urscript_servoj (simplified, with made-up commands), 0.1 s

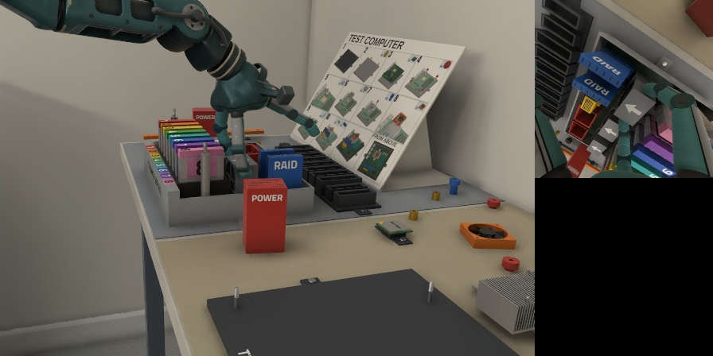R joints -22 27 55 -20 -32 -147, 599 196 84, 20 11 -97, -98 -6 -20, 116, tips 0 -116 131, 36 21 155, -35 20 155. Torso joints 825. Base. Camera 385 -624 331, 27 91 -32, 96 -27 3
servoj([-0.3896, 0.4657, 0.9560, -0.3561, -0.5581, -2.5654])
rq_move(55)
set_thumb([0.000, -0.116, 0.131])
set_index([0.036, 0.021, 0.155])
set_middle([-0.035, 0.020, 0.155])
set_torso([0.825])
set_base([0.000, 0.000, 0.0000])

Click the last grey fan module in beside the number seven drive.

servoj([-0.3894, 0.4655, 0.9505, -0.3604, -0.5547, -2.5629])
rq_move(10)
set_thumb([0.000, -0.116, 0.132])
set_index([0.055, 0.032, 0.154])
set_middle([-0.055, 0.032, 0.153])
set_base([0.000, 0.000, -0.0002])
